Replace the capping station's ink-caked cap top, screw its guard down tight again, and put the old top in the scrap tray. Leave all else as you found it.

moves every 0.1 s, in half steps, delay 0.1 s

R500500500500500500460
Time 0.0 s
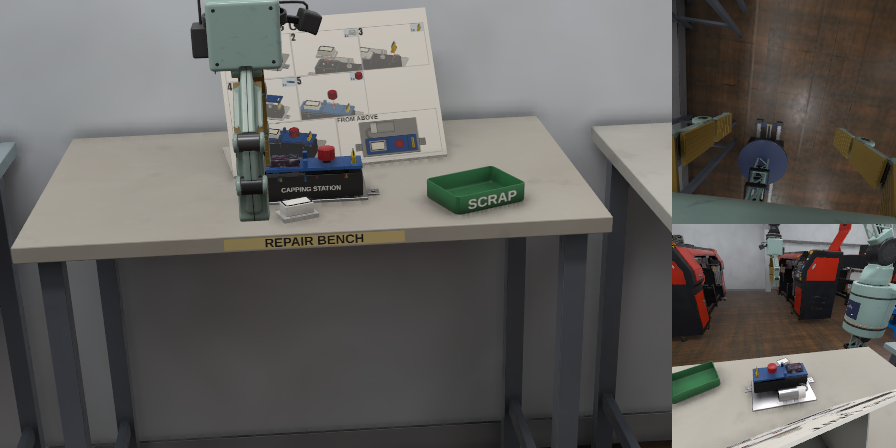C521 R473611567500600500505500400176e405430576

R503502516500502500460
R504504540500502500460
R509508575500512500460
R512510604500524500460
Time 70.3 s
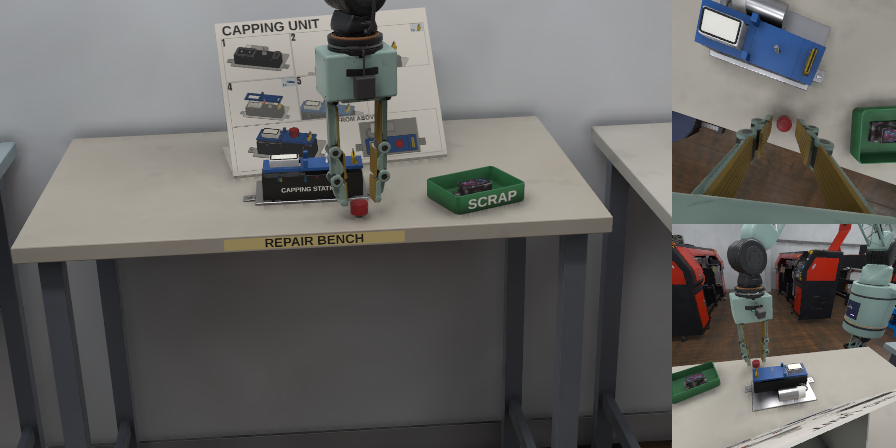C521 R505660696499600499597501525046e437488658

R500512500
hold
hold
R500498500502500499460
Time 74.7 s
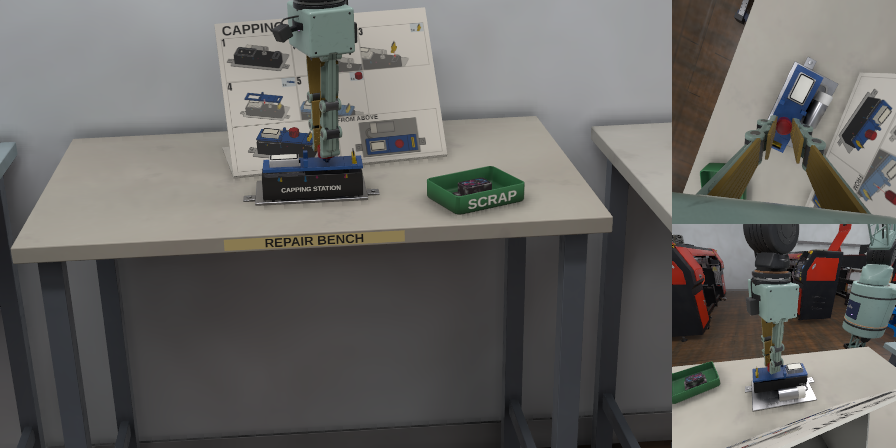C521 R491645722500600500480500598027e423479672

R500502500500580500500
R500502500500580500500
R500502500500580500500
R500502500500580500500
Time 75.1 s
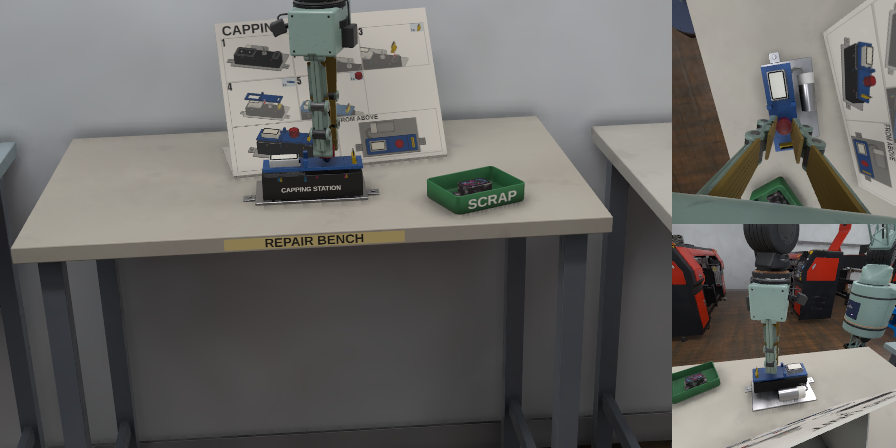C521 R491645723500600500539500592027e423479672

R500502500500580500500
R500502500500580500500
R500502500500580500500
R500502500500578500500
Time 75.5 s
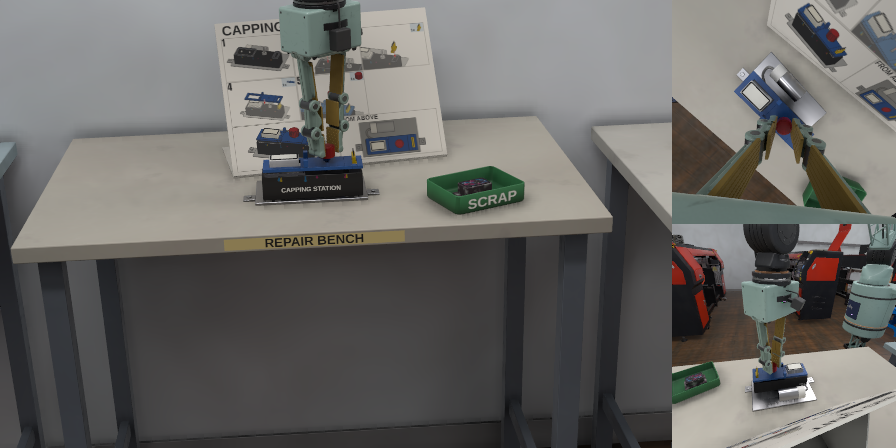C521 R491645723500600500585500553027e423479672

R500502500500578500500
R500502500500580500500
R500502500500580500500
R500502500500578500500
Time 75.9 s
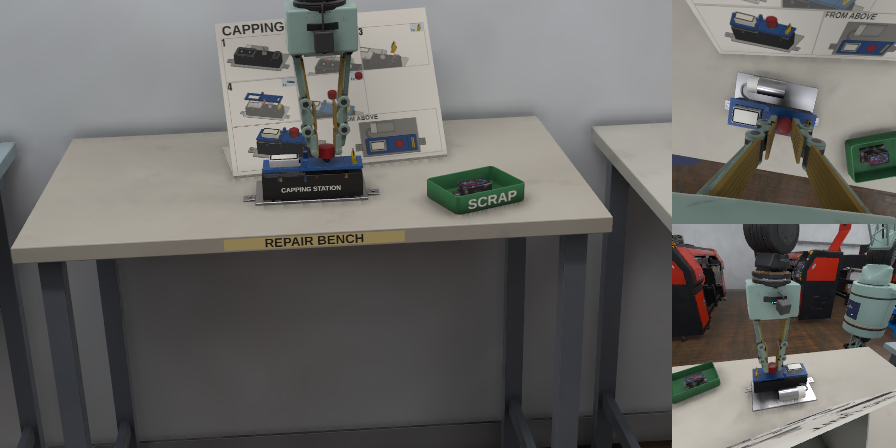C521 R491645723500600500600500495027e423479672

R500502500500580500500
R500502500500580500500
R500502500500580500500
R500502500500580500500
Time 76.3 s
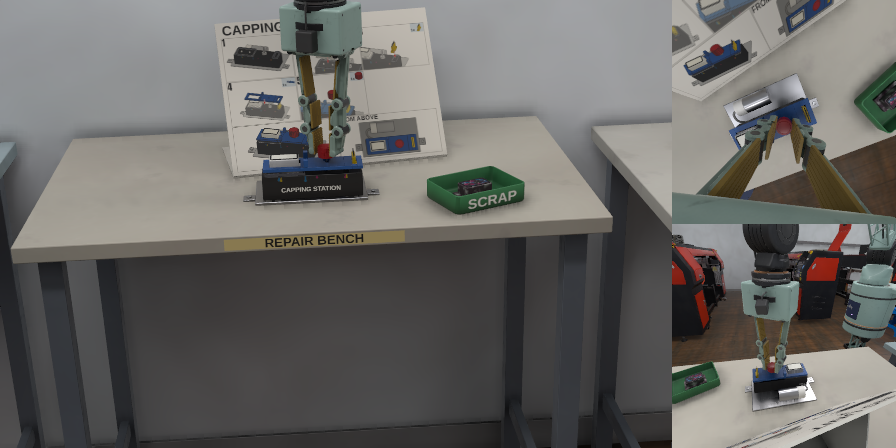C521 R491645723500600500579500439027e423479672

R500502500502580499500
R500502500500578500500
R500502500500578500500
R500502500500580500500
